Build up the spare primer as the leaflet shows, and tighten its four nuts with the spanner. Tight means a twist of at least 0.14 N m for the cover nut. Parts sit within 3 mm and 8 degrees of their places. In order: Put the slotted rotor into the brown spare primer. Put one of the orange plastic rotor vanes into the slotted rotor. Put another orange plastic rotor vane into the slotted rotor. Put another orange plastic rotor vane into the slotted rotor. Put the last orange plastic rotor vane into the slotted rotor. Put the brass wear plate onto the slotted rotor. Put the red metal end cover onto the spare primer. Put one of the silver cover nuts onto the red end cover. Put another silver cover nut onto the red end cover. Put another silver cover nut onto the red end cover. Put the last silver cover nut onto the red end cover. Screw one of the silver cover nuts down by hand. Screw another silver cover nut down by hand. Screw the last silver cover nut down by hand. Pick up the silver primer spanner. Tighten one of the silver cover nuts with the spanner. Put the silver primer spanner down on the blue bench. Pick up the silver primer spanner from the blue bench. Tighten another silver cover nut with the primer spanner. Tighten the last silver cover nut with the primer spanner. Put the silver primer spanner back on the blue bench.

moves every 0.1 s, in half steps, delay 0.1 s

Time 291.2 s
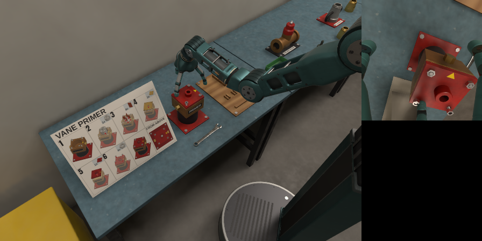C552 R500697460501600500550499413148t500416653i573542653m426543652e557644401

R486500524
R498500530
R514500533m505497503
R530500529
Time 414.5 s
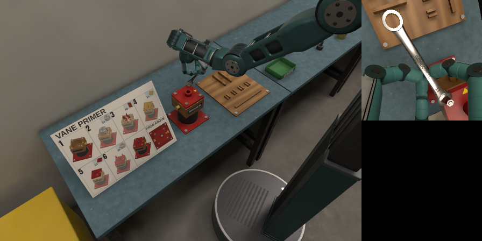C552 R515697475534594495483501401007t500492635i518510637m493504636e546637422

R498498492
R498500489
R496500490
R498500492
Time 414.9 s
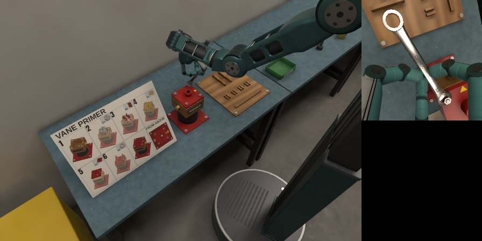C552 R514697473534594495483501401007t500492635i518510637m493504636e546638421

hold
R504500495500508500500
R509498495500516500500
R507498496500512500500
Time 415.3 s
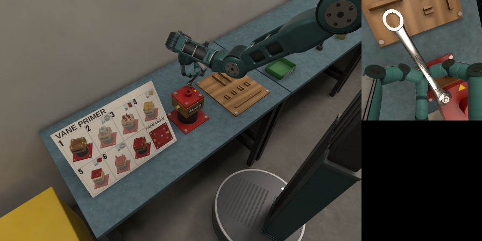C552 R514697472534594494479501402007t500492635i518510637m493504636e546638421

hold
hold
R509500495500514500500
R517498490500528500500
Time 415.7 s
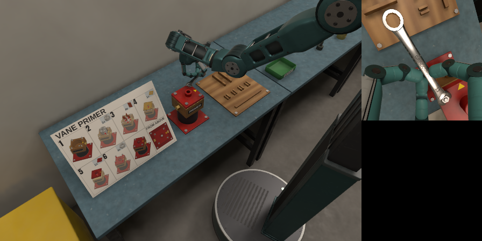C552 R515697472533594492475501403007t500492635i518510637m493504636e546637422

R518498487500534500500
R515498486499534498500
R515500486497534499500
R514500484500532500500
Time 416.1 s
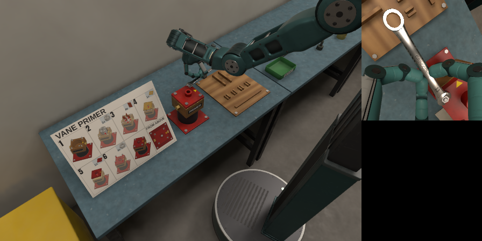C552 R518697469531594484451501413007t500492635i518510637m493504636e545636424

R513500483500532500500
R513500483500534500500
R510498482499534498500
R508498483499530498500
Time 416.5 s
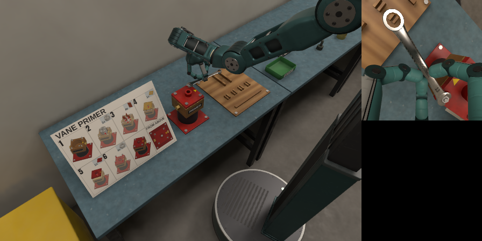C552 R521697465525594477431501428007t500492635i518510637m493504636e546636425

R505500490500518500500
hold
hold
R502498499
